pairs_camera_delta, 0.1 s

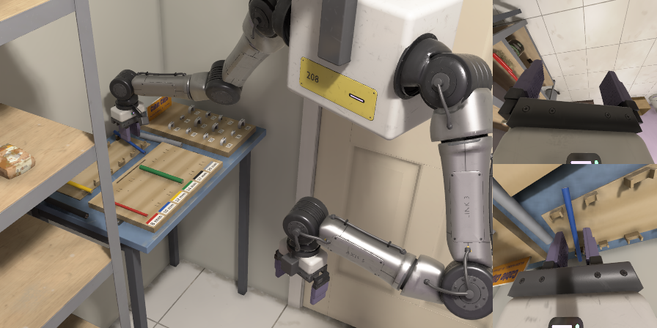R -366 -96 1974, -2 82 57, -66 42 -62, 28. L 115 254 1343, -2 82 57, 66 44 -61, 94. Base. Camera 1903, 2 -82 -57

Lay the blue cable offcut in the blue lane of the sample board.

R: position x=+0 y=+4 z=+7 rotation rx=+0.2 ry=-0.1 rz=+0.0 | L: position x=+0 y=+0 z=-1 | base forward=+0 left=+0 turn_left=+0.0
